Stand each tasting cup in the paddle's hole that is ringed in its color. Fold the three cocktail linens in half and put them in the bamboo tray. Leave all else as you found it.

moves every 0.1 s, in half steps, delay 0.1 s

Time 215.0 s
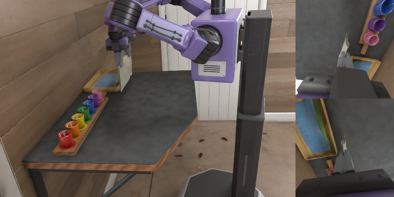C525 R466589583501600500599499487002e536521626 L460589538500600500401500513002e482522458

hold
hold
hold
hold
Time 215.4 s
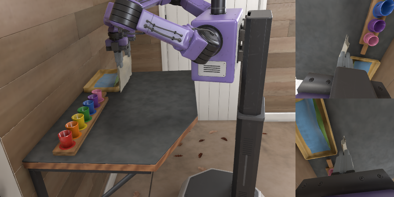C525 R466589583501600500599499487002e536521626 L460589538500600500401500513002e482522458

R495500513500500502500 L497500512500500502500
R491498529500500504500 L493498529500500504500
R485498552501500508500 L487498552501500508500
R483498566501500510500 L483498566501500510500
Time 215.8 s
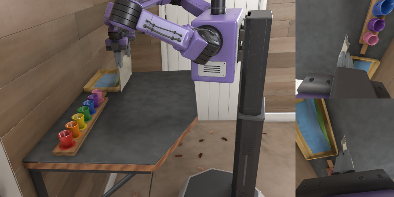C525 R465589584500600500599500487002e536521627 L459589539499600500401499513002e481522460

R479498574501500512500 L479498574501500512500
R479498574501500514500 L480498576501500512500
R479498574501500514500 L479496574503500514500
R479498572503500514500e522516536 L479498574503500514500
